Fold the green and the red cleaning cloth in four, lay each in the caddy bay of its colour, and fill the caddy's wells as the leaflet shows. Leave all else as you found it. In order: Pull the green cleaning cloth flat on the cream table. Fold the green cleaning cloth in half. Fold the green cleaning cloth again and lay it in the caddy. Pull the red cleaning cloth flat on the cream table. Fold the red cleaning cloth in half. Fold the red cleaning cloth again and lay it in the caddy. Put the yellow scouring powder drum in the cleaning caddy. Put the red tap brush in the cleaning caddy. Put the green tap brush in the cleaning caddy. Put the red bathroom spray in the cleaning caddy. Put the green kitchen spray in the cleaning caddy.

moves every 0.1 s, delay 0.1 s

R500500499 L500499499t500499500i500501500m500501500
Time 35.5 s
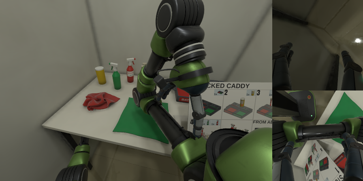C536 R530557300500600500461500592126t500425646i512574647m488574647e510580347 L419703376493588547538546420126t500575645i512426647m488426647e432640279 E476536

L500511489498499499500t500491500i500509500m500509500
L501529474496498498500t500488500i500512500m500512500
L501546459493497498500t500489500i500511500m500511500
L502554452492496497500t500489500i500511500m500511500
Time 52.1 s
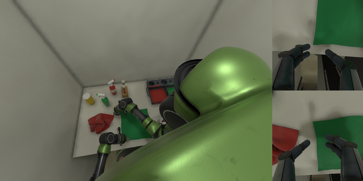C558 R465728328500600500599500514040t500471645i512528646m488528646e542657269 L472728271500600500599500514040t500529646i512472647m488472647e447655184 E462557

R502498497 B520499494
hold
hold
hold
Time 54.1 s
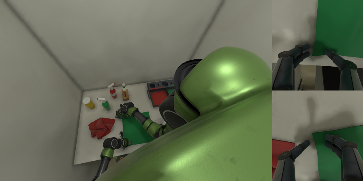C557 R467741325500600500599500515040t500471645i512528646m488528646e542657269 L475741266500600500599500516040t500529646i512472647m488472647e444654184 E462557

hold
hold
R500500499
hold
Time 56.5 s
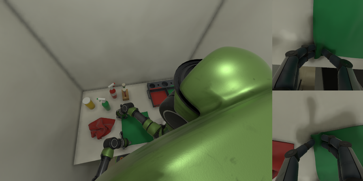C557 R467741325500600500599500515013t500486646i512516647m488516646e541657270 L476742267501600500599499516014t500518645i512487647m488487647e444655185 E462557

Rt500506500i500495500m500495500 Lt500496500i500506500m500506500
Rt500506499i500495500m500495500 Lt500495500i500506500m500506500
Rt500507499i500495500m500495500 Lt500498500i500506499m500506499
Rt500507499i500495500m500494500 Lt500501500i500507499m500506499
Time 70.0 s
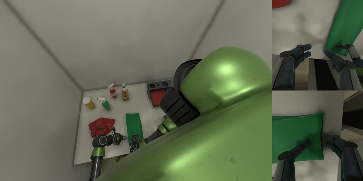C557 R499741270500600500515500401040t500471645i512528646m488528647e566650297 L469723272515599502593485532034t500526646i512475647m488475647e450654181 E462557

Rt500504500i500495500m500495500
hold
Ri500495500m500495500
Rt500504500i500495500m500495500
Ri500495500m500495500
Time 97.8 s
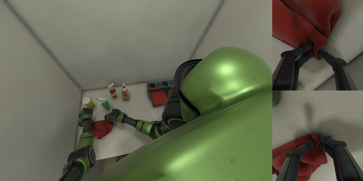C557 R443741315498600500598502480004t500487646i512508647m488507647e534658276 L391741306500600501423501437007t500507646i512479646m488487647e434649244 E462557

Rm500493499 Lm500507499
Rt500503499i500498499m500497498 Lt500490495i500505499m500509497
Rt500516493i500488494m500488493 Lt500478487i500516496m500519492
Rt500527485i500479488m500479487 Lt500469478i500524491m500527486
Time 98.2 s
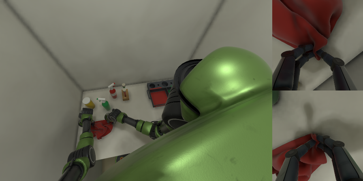C557 R443741315499600500598501480001t500487645i512505647m488505647e534658276 L391741306500600501423501437001t500503646i512483645m488487647e434649244 E462557

R501500499t500533479i500474484m500473484 L500500497t500469477i500522491m500529485
R501491499t500532480i500475485m500474485 L500492497
R501480499 L501481498
R500467499 L502468499
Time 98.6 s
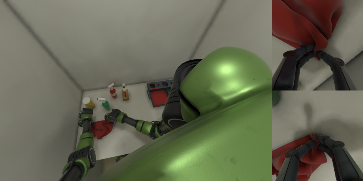C558 R444739315499600500598501480000t500488645i512504646m488504646e535657275 L392740305500600501423501437000t500502645i512485644m488488647e435650242 E462557

R500459498 L503458500
R499453498 L503452500
R498454499t500531481 L503453499
R499466499 L502466500
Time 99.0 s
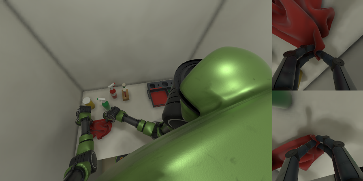C557 R443725315499600500598501480000t500488645i512504646m488504646e538657274 L392725306500600501422501437000t500502645i512485644m488488647e437652237 E462557

hold
hold
hold
hold
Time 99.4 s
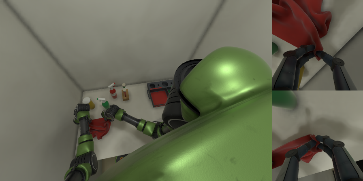C557 R443721315499600500598501480000t500488645i512504646m488504646e538657274 L393721306500600501422500437000t500502645i512485644m488488647e437652237 E462557

hold
hold
hold
R500500500 L501499498
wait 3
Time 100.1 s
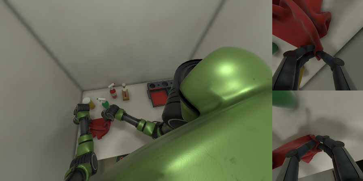C558 R443721315499600500598501480000t500488645i512504646m488504646e538657274 L393721305500600501422500437000t500502645i512485644m488488647e437652236 E462557

R501477499500498500500 L501476500499502502500
R500454500500496500500 L501453501498504503500
R500434500500495500500 L502434501498507504500
R500429500500494499500 L503429500499510504500
R500428500500494499500 L504428500502513504500
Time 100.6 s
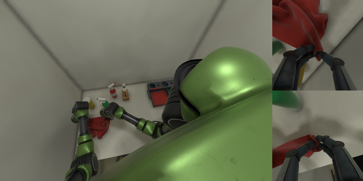C558 R443707315499600500599501484000t500488645i512504646m488504646e538657274 L393706306497600500419497441000t500502645i512485644m488488647e439653235 E462557

R500428500500493499500 L503428500504515504500
R500428501500492499500 L503428500505517503500m500528486
R501430502500491499500 L503431501505518502500
R504441505500490499500 L502441504503518501500
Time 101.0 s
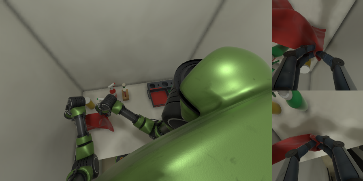C557 R442683315500600500600500492000t500488644i512504646m488504646e531657277 L393683307493600505411496455000t500502645i512485644m488488647e440653234 E462557

R507457508500489499500 L501457507502516499500
R508483506500490499500 L501482506500514498500
R507505501500490500500 L503505502498511497500
R506527490500491500500 L505527491497509497500
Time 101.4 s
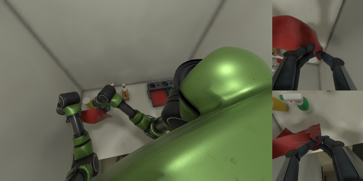C557 R444670317500600500600500502000t500488644i512503646m488504646e527657280 L394670309495599509405497470000t500502645i512485644m488488647e439653236 E462557

R506540479500492500500 L505540479497508498500
R507547467500493500500 L507546467497506498500
R509547459500494500500 L507547458497505499500
R510546453500495500500 L508546454497503499500
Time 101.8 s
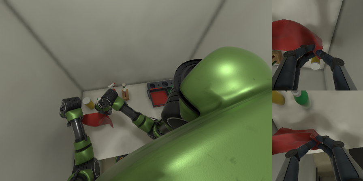C558 R446683311500600500599499513000t500488644i512503646m488504646e537657274 L396683302499600505402499480000t500502645i512485644m488488647e442656224 E462557

R510545451500496500500 L509545451497503499500
R510544450 L509544450
R510543449499498501500 L510543449498502499500
R511542448 L509542448498501500500
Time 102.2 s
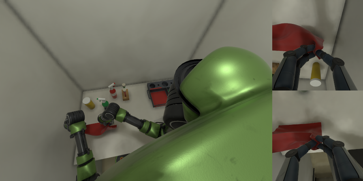C557 R449698295501600501599499517000t500488644i512503646m488504646e548657272 L398698286500600502401500484000t500502645i512485644m488488647e448658208 E462557

R510540450499498501500 L509539450498501500500
R508528464 L507528464
R505515481500499500500
L502504494
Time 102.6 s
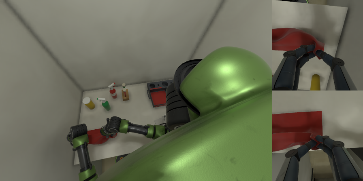C557 R451710281500600500598500519000t500488644i512503646m488504646e554656273 L400710272500600500401500484000t500502645i512485644m488488647e453657196 E462557

hold
R500500500
hold
hold
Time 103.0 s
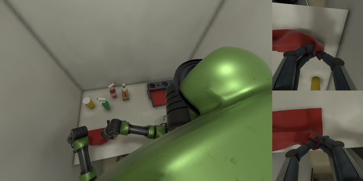C557 R452711280501600500598499519000t500488644i512503646m488504646e554656273 L401710271500600500401500484000t500502645i512485644m488488647e454657195 E462557

R493508511 L494509512
R486518523500501501500 L488519525
R483529531 L484530533
R485534530500502500500 L485535531
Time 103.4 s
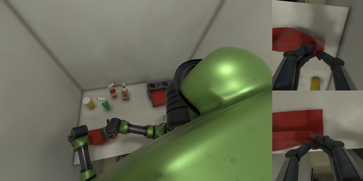C557 R449714285500600500598500518000t500488644i512503646m488504646e550656273 L398714276500600499401500484000t500502645i512485644m488488647e450657203 E462557

R490538523 L490539524
R495539516 L495538516
R499529508500501501500 L499528508
hold
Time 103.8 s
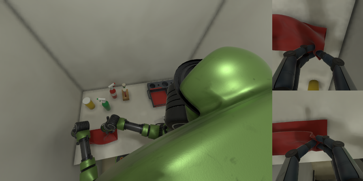C558 R446725291501600500599499517000t500488644i512503646m488504646e546657272 L395725283500600499401500484000t500502645i512485644m488488647e448657208 E462557

hold
L501500500
hold
hold
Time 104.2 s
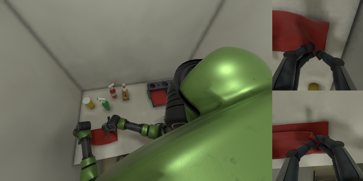C557 R446729292500600499599500516000t500488644i512503646m488504646e545657273 L395729284500600499401500484000t500502645i512485644m488488647e447657210 E462557

hold
R500504503 L500504507
R500509506 L499509514
R499515507501500500500 L498514517
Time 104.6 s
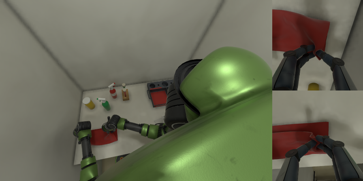C557 R445730293500600500599500516000t500488644i512503646m488504646e545657273 L395730285500600500401500484000t500502645i512485644m488488647e447657210 E462557

R499518506 L498517515
R500520504 L498519511
R501519503 L499519508
R501513502 L500514504
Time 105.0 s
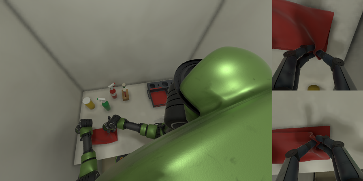C557 R445736295500600500599500516000t500488644i512503646m488504646e542657273 L394736290500600499401500484000t500502645i512485644m488488647e444657217 E462557

hold
R500502500
hold
hold
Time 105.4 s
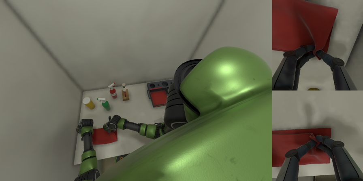C557 R445738296500600500599500516000t500488644i512503646m488504646e541657273 L394738291500600499401500484000t500502645i512485644m488488647e444657218 E462557

hold
R501499499t500527484i500480488m500479488 L500499499t500475482i500517493m500524488
R501498499t500511494i500497496m500496496 L500498499t500493493i500507498m500510495
Rt500490500i500517500m500517500 Lt500516500i500494501m500493499
R500497499t500483502i500524501m500523501 L501497499t500523501i500489502m500486500
Rt500480502i500525501m500524500 Lt500524502i500487503m500485501
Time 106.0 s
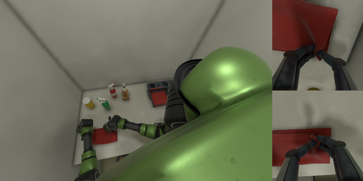C557 R445738295500600500599500516003t500488643i512507645m488508646e542657273 L394738291500600500401500484002t500506644i512486644m488488646e444657218 E462557

R500497499t500489501i500513501m500513500 Lt500513501i500493502m500490501
Ri500504500m500504500 L501498500t500504500i500498500m500497500
R501495500t500501500 L500495500
R501482500t500501500 L500481500t500499500
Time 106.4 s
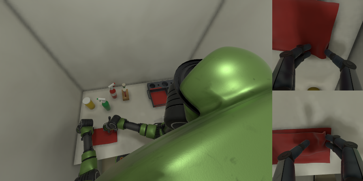C557 R445737295500600500599500516042t500470645i512529647m488529646e542657273 L394738291500600499401500484035t500527646i512475647m488475647e444657218 E462557

R501468500 L501467498501500500500
R501459498 L502458494
R503461496 L503459487503501501500
R507476492 L507473469507503503500
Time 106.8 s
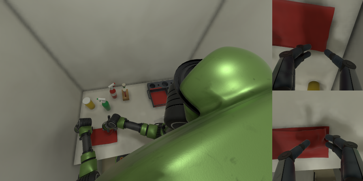C557 R445728295500600500599500516041t500471645i512528647m488528647e545657272 L394728290500600500401500484034t500526646i512475646m488475647e446657213 E462557

R510492489 L510487450511505506500
R513504486 L513498435514507507500
R514509484500501500500 L514501430516507507500
R514510483 L515501429517507507500
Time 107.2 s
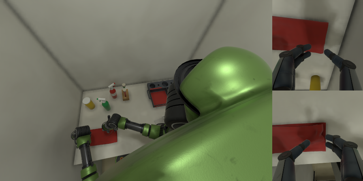C557 R448725292500600500599500516041t500471645i512528647m488528647e549656272 L397723275495599513401496490034t500526646i512475646m488475647e458655190 E462557

R513510485 L515501433516507506500
R510508490 L512501453512505505500
L507500475
hold
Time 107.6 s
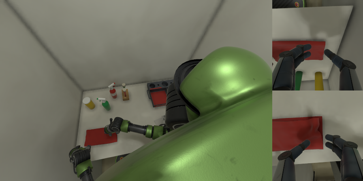C557 R451727288500600501599500515041t500471645i512528647m488528647e552656272 L400723257491595528400492496034t500526646i512475646m488475647e472649176 E462557

hold
hold
R500500499
hold
